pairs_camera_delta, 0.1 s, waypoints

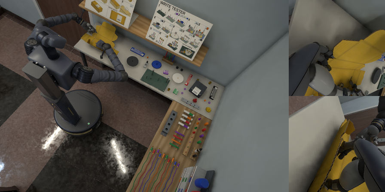R -416 -484 1830, 7 -11 99, -90 -45 1, 56, tips 15 11 125, 24 82 126, 7 83 125, -10 41 66, -22 39 59. L -491 -642 1833, 72 69 -13, -24 7 -97, 55, tips 15 1 124, 15 -96 125, 6 -44 74, -10 -40 66, -22 -39 59. Base. Camera 2324, 12 -41 -90

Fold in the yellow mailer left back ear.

R: position x=-1 y=+7 z=+15 rotation rx=-1.5 ry=+0.4 rz=-0.4 grip=+2 thumb thumb_x=+5 thumb_y=+0 thumb_z=+0 index index_x=+4 index_y=+4 index_z=+0 middle middle_x=+1 middle_y=+0 middle_z=+1 ring ring_x=+0 ring_y=+0 ring_z=+0 little little_x=+0 little_y=+0 little_z=-1 | L: position x=-1 y=+1 z=-1 rotation rx=-0.6 ry=+1.7 rz=+0.8 grip=+1 thumb thumb_x=+0 thumb_y=+2 thumb_z=+0 index index_x=+0 index_y=-1 index_z=+0 middle middle_x=+0 middle_y=+0 middle_z=+0 ring ring_x=+0 ring_y=+0 ring_z=-1 little little_x=+0 little_y=+0 little_z=+0 | base forward=+0 left=+0 turn_left=+0.0
